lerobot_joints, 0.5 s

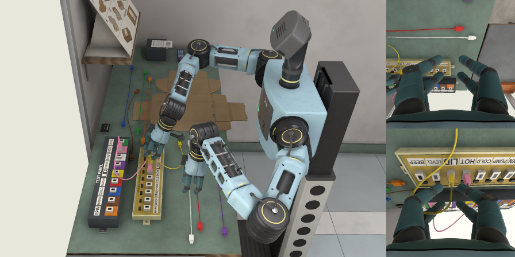R joints 91 22 -102 99 64 -72 -7, 523 -22 92, 41 4 -91, -1 100 4, 25, tips 19 -21 131, 19 20 131, -19 19 131, -19 -19 131. L joints 71 70 -60 135 86 -99 -28, 377 230 184, 15 0 -99, 1 100 0, 28, tips 18 22 131, 19 -22 131, -19 -22 131, -19 22 131. Torso joints 686. Base. Camera 427 1132 1173, -4 -77 -64, -100 3 4
{"right_j1.pos": 90.7, "right_j2.pos": 22.5, "right_j3.pos": -101.7, "right_j4.pos": 99.3, "right_j5.pos": 64.2, "right_j6.pos": -71.8, "right_j7.pos": -7.0, "right_grip.pos": 23, "right_thumb_x.pos": 18.9, "right_thumb_y.pos": -20.9, "right_thumb_z.pos": 131.1, "right_index_x.pos": 18.6, "right_index_y.pos": 20.5, "right_index_z.pos": 131.0, "right_middle_x.pos": -18.6, "right_middle_y.pos": 18.6, "right_middle_z.pos": 130.7, "right_ring_x.pos": -18.6, "right_ring_y.pos": -19.0, "right_ring_z.pos": 130.7, "left_j1.pos": 70.9, "left_j2.pos": 69.5, "left_j3.pos": -60.0, "left_j4.pos": 135.1, "left_j5.pos": 86.1, "left_j6.pos": -99.1, "left_j7.pos": -27.6, "left_grip.pos": 25, "left_thumb_x.pos": 18.5, "left_thumb_y.pos": 22.0, "left_thumb_z.pos": 131.1, "left_index_x.pos": 18.6, "left_index_y.pos": -21.8, "left_index_z.pos": 131.0, "left_middle_x.pos": -18.6, "left_middle_y.pos": -21.9, "left_middle_z.pos": 131.0, "left_ring_x.pos": -18.6, "left_ring_y.pos": 22.0, "left_ring_z.pos": 131.3, "t1.pos": 685.9, "forward.pos": 0.0, "left.pos": 0.0, "turn_left.pos": 0.0}

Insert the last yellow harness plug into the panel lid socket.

{"right_j1.pos": 97.5, "right_j2.pos": 31.6, "right_j3.pos": -95.4, "right_j4.pos": 113.8, "right_j5.pos": 75.5, "right_j6.pos": -84.4, "right_j7.pos": 10.9, "right_grip.pos": 26, "right_thumb_x.pos": 18.9, "right_thumb_y.pos": -22.2, "right_thumb_z.pos": 131.0, "right_index_x.pos": 18.6, "right_index_y.pos": 23.1, "right_index_z.pos": 131.1, "right_middle_x.pos": -18.6, "right_middle_y.pos": 22.4, "right_middle_z.pos": 130.9, "right_ring_x.pos": -18.6, "right_ring_y.pos": -22.5, "right_ring_z.pos": 130.9, "left_j1.pos": 70.9, "left_j2.pos": 69.4, "left_j3.pos": -60.1, "left_j4.pos": 135.0, "left_j5.pos": 86.0, "left_j6.pos": -99.1, "left_j7.pos": -27.6, "left_grip.pos": 24, "left_thumb_x.pos": 18.5, "left_thumb_y.pos": 21.5, "left_thumb_z.pos": 131.0, "left_index_x.pos": 18.6, "left_index_y.pos": -21.5, "left_index_z.pos": 131.0, "left_middle_x.pos": -18.6, "left_middle_y.pos": -21.8, "left_middle_z.pos": 131.3, "left_ring_x.pos": -18.6, "left_ring_y.pos": 22.3, "left_ring_z.pos": 131.4, "t1.pos": 686.1, "forward.pos": -0.2, "left.pos": 0.1, "turn_left.pos": 0.0}
